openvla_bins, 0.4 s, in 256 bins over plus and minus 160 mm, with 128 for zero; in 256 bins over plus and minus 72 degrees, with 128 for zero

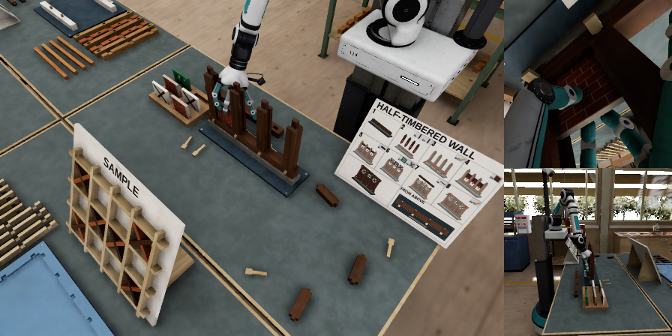R -90 -219 1217, -27 81 52, -64 25 -73, 30, tips 0 -23 146, 108 -35 133, 13 19 147, -13 19 147, -106 -34 135. Base. Camera 1007, -1 -59 -81

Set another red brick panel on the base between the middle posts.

152 79 102 128 128 128 45 128 128 128 130 128 127 128 128 128 128 127 128 126 128 126 128 128 128
